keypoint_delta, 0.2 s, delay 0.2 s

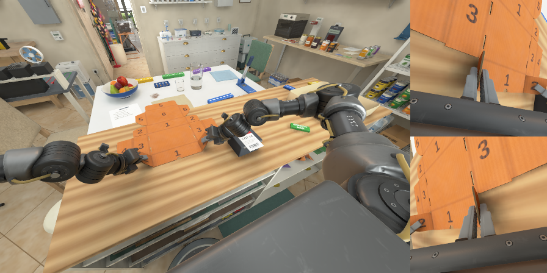R -1 505 460, -62 73 29, 78 54 32, 8. L -272 503 349, 24 73 64, 78 -54 32, 7. Base. Head -24 46. Camera 546, 0 72 69, 100 0 0

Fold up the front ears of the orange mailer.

R500499500506505502494497498 L500499500494505498505497502 B500500500
